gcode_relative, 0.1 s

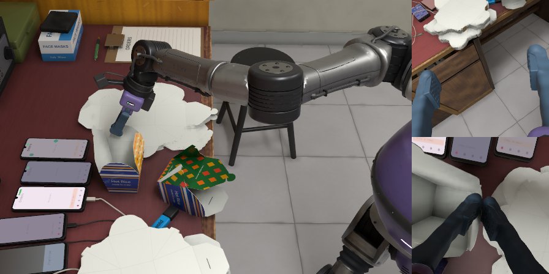R 473 -663 908, 39 -22 -89, -73 -66 -16, 0. L 404 90 1075, 30 -83 -48, -94 -35 2, 100. Camera 955 88 1696, -53 -51 -68, -70 71 2

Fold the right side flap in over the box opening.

T1 G91 G1 X0.0 Y0.0 Z0.0 A0.0 B0.0 C0.0 S0.3
